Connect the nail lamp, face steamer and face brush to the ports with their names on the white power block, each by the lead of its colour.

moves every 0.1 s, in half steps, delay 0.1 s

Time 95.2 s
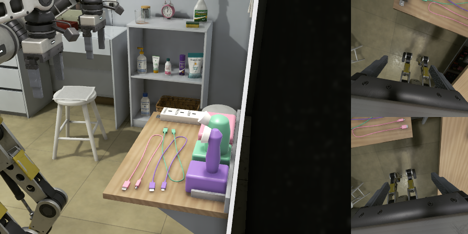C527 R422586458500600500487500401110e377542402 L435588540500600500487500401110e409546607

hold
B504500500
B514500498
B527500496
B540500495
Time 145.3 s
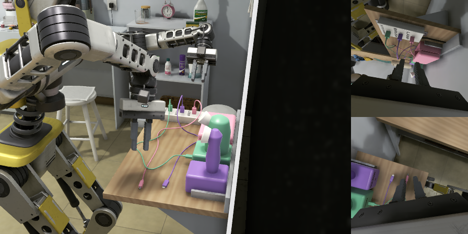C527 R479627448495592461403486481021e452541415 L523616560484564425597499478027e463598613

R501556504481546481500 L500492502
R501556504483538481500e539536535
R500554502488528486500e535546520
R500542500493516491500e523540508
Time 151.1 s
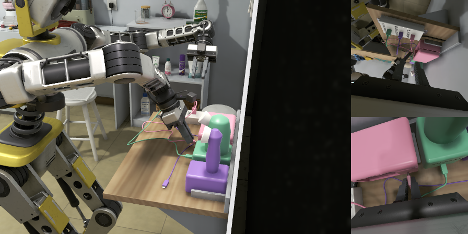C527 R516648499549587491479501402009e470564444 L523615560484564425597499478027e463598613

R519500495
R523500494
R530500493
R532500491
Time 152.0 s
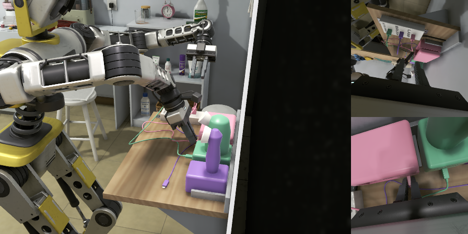C527 R518647499547588491479501402009e470565444 L522615560484564425597498478027e463598613

R506500499
R502500500
R502500500499500496512
hold
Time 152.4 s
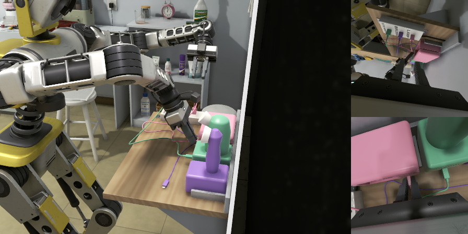C527 R518648499549587490479501402017e470565444 L523615560484564425597499478027e463598613

hold
R500500500500500500500
R496498499
R490484498
R481468491500502500500
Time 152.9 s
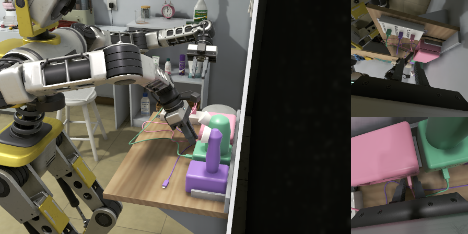C527 R518647499549586490479501402021e470564444 L523615560484564425597499478027e463598613

R470458473504512503500
R467454454507524507503e485458457
R472462451509536510500
R479476454510548512500
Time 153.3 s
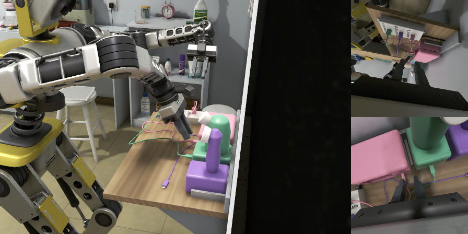C527 R512638492545588488467504406024e467556437 L523615560484564425597499478027e463598613

R483486455510552514500
R485488453508554511500
R483492453507554509500
R483498455505554509500
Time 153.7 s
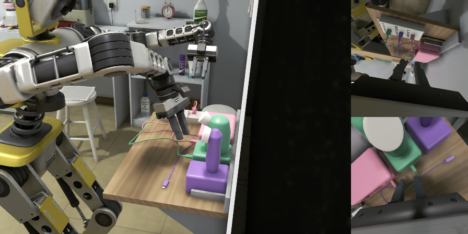C527 R507635482531593479433505426024e466556431 L523615560484564425597499478027e463598613

R483502453503554509500
R483504453501554506500
R485508453499554506500
R485512455497554506500
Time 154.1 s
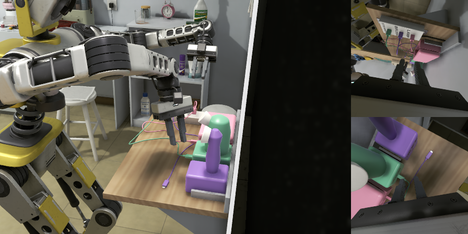C527 R504635472516595472409503459024e465557427 L523615560484564425597499478027e463598613

R485514455495554503500e499502494
R483516455493554503500
R485518457489554502500
R485520457489552502500
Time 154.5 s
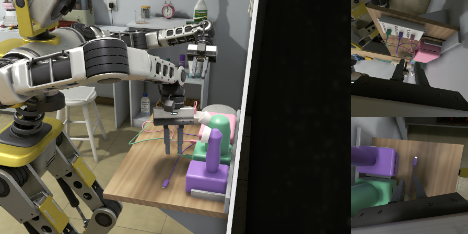C527 R500638462499594465400499499024e465558426 L523615560484564425597499478027e463598613

R485522457490544500500
R485520457490534498500
R489516466494520499500
R492512476
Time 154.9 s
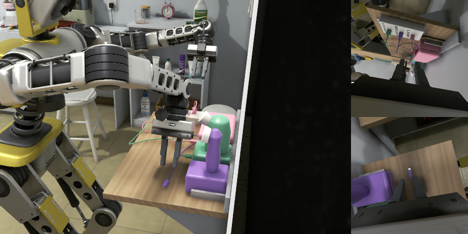C527 R497643453488591460404500529024e465560423 L523615560484564425597499478027e463598613

R494508487500502500500
R499504494
hold
hold
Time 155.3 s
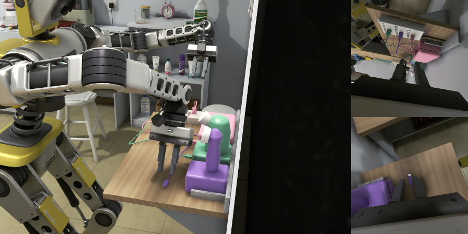C527 R496644450487591460405500531024e465561421 L523615560484564425597499478027e463598613

hold
hold
hold
R500498502
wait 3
R500516500
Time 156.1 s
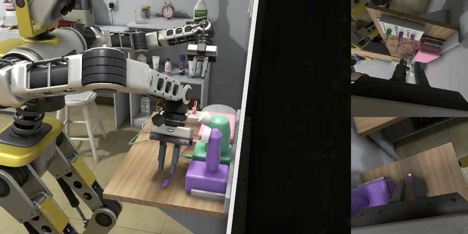C527 R496644451487591460405500531024e465561421 L523615560484564425597499478027e463598613

R498530502500498500500
R498536502
R498532500
R500524500
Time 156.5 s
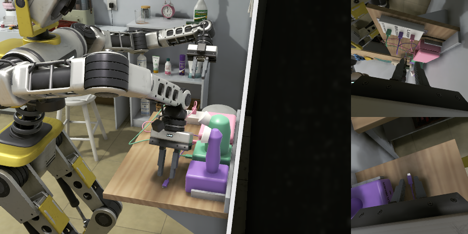C527 R496650451487591460405500530024e466565422 L523615560484564425597499478027e463598613

R500516500
R500510500
R500504500500500500476
hold
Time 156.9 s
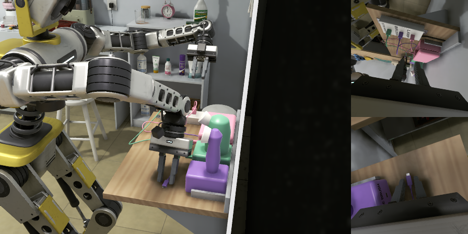C527 R496653451487591460405500530024e467566423 L523615560484564425597499478027e463598613

hold
hold
R500496500
R500484498500498500500
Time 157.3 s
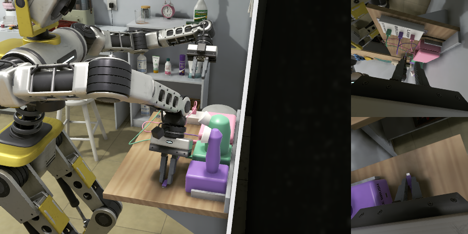C527 R496653451487591460405500530012e467566423 L523615560484564425597499478027e463598613

R500470498502492500500
R500474498508474501500
R500484500512456502500e484476475
R500490498512448502500
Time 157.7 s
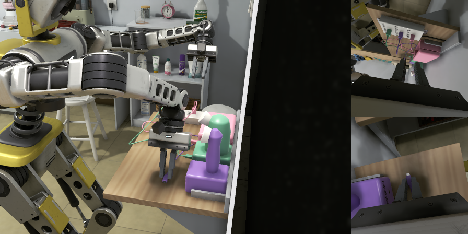C527 R496648451494593463401498512012e464562419 L523615560484564425597499478027e463598613

R498490498510446502500
R498492498510444502500
R500492498508444499500
R501492496504444499500
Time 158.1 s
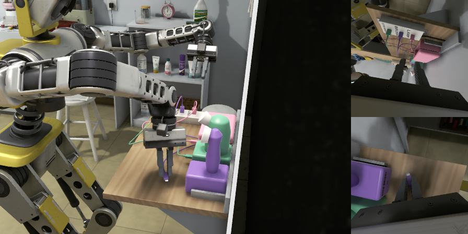C527 R496646450508595470405499470012e460559412 L523615560484564425597499478027e463598613

R499492496503444496500
R499494494503444496500
R501496494501444496500e478488474
R503500494499444494500
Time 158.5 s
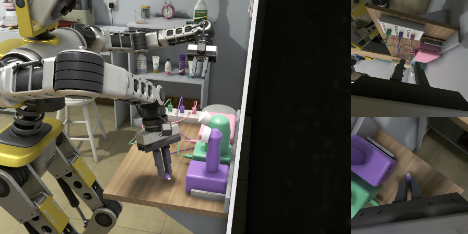C527 R496645449522595478426502433012e455557405 L523615560484564425597499478027e463598613

R505500495497444491500
R505504493493444491500e478520462
R505504495491446490500e481524467
R505506495493452491500
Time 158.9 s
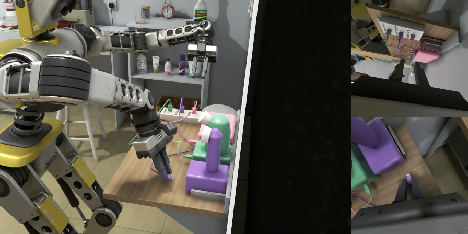C527 R497645448536592486460502409012e450559398 L523615560484564425597499478027e463598613

R507504495493462493500e482524471
R511508494495476495500
R513510494498490498500
R511508496
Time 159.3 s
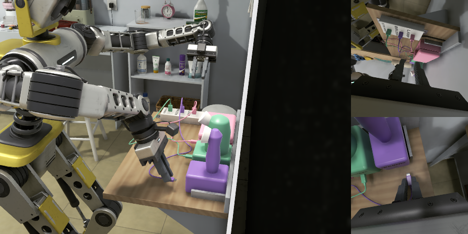C527 R499647446542590491479500402012e448563394 L523615560484564425597499478027e463598613

R507504497
R504502499500500500500
hold
hold
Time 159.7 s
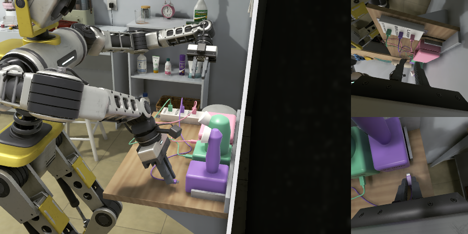C527 R500647446542590491479500402012e448563394 L523615560484564425597499478027e463598613

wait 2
R506500511500498500500
R513500522500498502500
R516500529
R518500529
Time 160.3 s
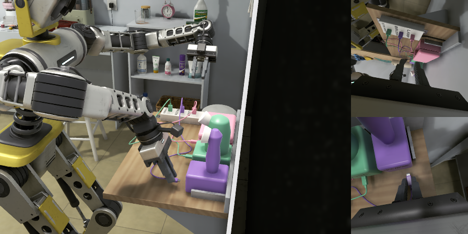C527 R502647449541591491480500402012e451563398 L523615560484564425597499478027e463598613

R515500521
R511500510
R508500503
R506500501
